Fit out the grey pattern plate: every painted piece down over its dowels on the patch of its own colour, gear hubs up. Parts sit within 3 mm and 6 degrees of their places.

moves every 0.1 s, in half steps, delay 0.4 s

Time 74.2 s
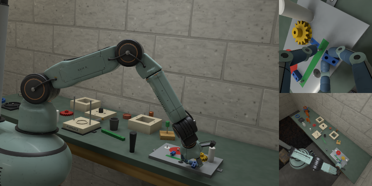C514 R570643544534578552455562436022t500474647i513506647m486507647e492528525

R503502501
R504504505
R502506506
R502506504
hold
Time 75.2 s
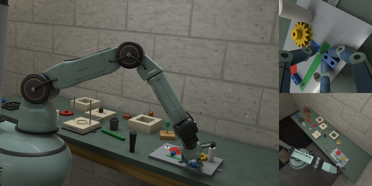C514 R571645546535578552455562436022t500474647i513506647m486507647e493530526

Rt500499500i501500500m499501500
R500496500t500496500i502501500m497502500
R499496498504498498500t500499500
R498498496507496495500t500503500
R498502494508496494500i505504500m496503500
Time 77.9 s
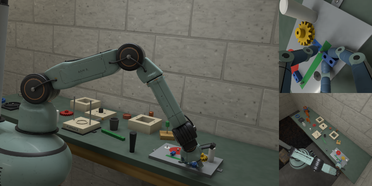C514 R571644545536573558459568439022t500476647i512507647m484510647e493530524

R518504534503512512500
R512508523503508507500
R507510517
hold
hold
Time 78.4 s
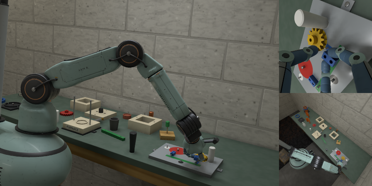C514 R576639554533576557445564446022t500476647i512507647m484510647e493530529

R500500500
hold
hold
R502502499
R502504499499500498500
R500504500
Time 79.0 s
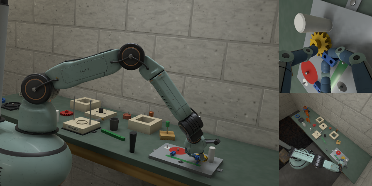C514 R576641556533575557444564448022t500476647i512507647m484510647e494531530

R500506500
R500506500
R500506500
R500506500
R500506500
hold
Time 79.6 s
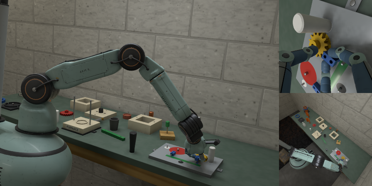C514 R577642556533575557444564448022t500476647i512507647m484510647e494532530

hold
hold
R501504502
R501508502499500503500
R500510500
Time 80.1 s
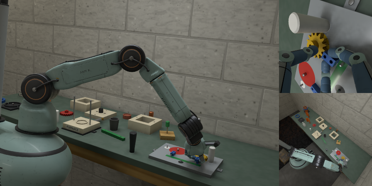C514 R577643556533575557444564448022t500476647i512507647m484510647e495533530

R500508500
hold
hold
R501500502i501501500m502498500
R501498502m501499500
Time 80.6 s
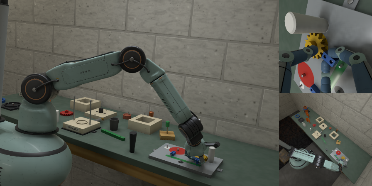C514 R577645556532576556443563447022t500476647i512507647m484510647e495534530

R502496504t500499500m499501500
R503494503t500496500i502501500m497502500
R503494501t500494500i503502500m496503500
R500492500t500497500i510506500m494504500
R498480501499498498500t500501500i509505500
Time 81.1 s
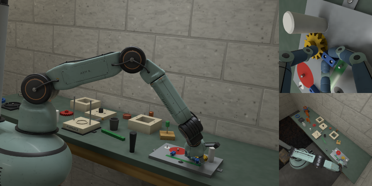C514 R577645556533576556443563447023t500476647i514507647m484510647e495534530

R495464504498492496500t500502500i506504500
R486452519497480493500m499500500
R476448536496470491500
R465454551496466491500
R457462559496464491500
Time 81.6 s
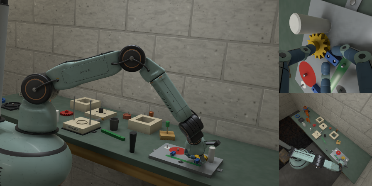C514 R577640557532576557446564445037t500473647i523513647m477514647e494531531

R452468561497464493500
R448472563498462494500
R443478562498462494500
R438480564498462496500
R435482563498462496500
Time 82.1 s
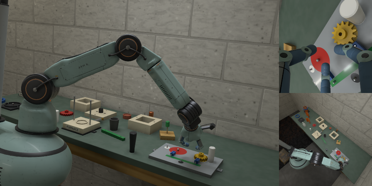C514 R568629569522576562468565431038t500473647i523513647m477513647e489521537

R430486561499462498500
R429488559499464498500
R427488558501464497500
R421492556501462497500
R418494553500462500500
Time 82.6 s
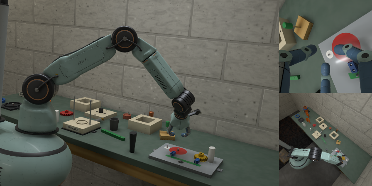C514 R551623586504576565497565424038t500473647i523513647m477513647e483515545

R417496549500462500500
R416498548502462499500
R412502545503462501500
R409506542503462501500
R404510540503464501500
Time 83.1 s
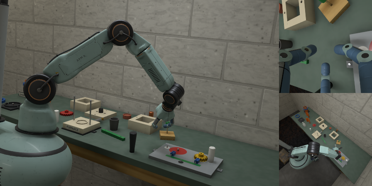C514 R527621603481576562527564429038t500473647i523513647m477513647e477510554

R403516538503464501500
R409530531501468502500
R415540524497474503500
R435542511493482505500
R460538501493490503500
